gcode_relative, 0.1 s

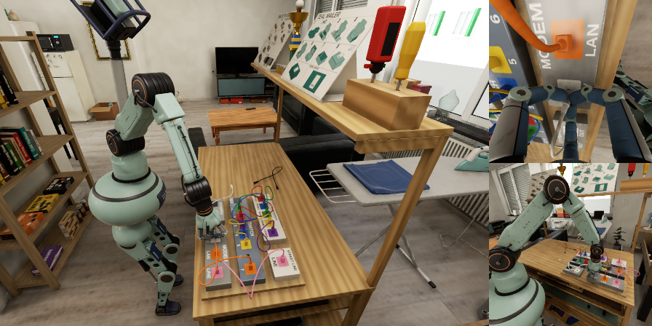R 341 -329 879, 15 9 -98, -85 52 -9, 6, tips 0 -14 132, 5 3 130, -11 7 132. Base. Camera 358 -978 1580, 13 86 -50, 99 -15 0

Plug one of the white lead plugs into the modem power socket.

G91 G1 X0.2 Y0.0 Z-0.7 A0.0 B0.0 C0.0 S9.5
